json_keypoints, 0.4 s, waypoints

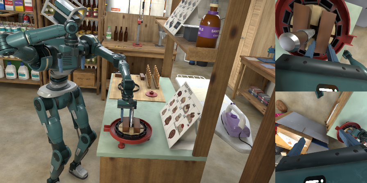R 373 -239 409, 0 0 -100, 26 97 0, 110. L 601 -45 106, 12 -16 -98, -81 -59 0, 35. Base. Camera 1225 -990 798, -47 78 -41, 83 54 9
{"right": {"points": [372.8, -238.6, 528.5, 355.7, -301.7, 408.7, 389.3, -176.1, 408.3]}, "left": {"points": [587.4, -25.6, 223.5, 579.0, -61.2, 105.9, 623.9, -28.8, 105.9]}, "base": [0.0, 0.0, 0.000]}

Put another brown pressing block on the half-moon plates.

{"right": {"points": [372.6, -238.5, 528.6, 355.5, -301.6, 408.8, 389.1, -176.0, 408.4]}, "left": {"points": [587.5, -24.6, 220.1, 583.2, -57.5, 102.5, 620.4, -30.6, 102.6]}, "base": [0.1, -0.2, 0.000]}
